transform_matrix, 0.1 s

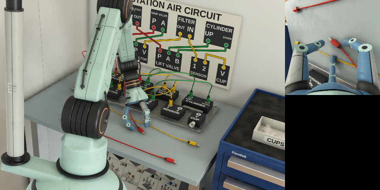R 331 -79 25, -38 -41 -83, 56 62 -56, 56, tips 0 -32 147, 33 20 147, -32 19 147. Base. Camera -994 -445 934, 84 24 -49, 30 -95 6
matrix: -0.739 0.557 -0.380 0.331 0.674 0.615 -0.409 -0.079 0.006 -0.558 -0.830 0.025; gripper: 0.056; thumb: 0.000 -0.032 0.147; index: 0.033 0.020 0.147; middle: -0.032 0.019 0.147
base: 0.000 0.000 0.000

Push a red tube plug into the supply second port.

matrix: -0.738 0.535 -0.410 0.332 0.674 0.587 -0.448 -0.075 0.001 -0.608 -0.794 0.033; gripper: 0.044; thumb: 0.000 -0.026 0.147; index: 0.023 0.015 0.147; middle: -0.022 0.014 0.147
